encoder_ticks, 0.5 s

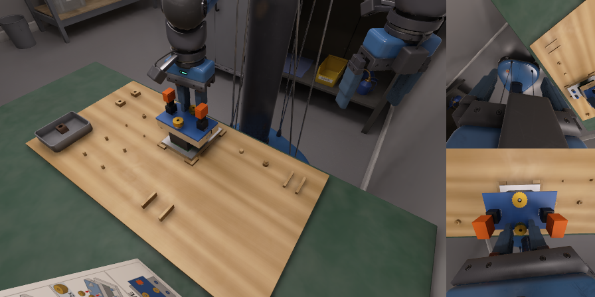R joints 17 -11 105 0 -94 -165, 352 -298 106, 0 0 -100, -52 -85 0, 33. L joints -24 12 96 0 -108 24, 468 40 202, 0 0 -100, 0 -100 0, 94. Torso joints 845. Base. Camera 823 -280 481, -66 8 -74, 10 99 2
2240,1920,3243,2047,981,166,33,1771,2186,3139,2048,819,2325,94,845,0,0,2048

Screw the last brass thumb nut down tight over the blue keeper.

2239,1920,3242,2047,982,117,0,1771,2186,3139,2048,819,2325,94,845,0,0,2048
